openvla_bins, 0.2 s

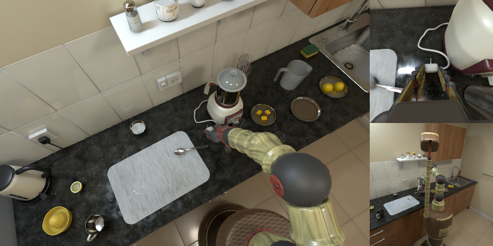R 144 46 1101, -18 -4 98, 89 -43 15, 38. Base. Camera 1062, -5 -42 -90

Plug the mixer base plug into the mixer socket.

128 128 128 128 128 128 0 128 128 128
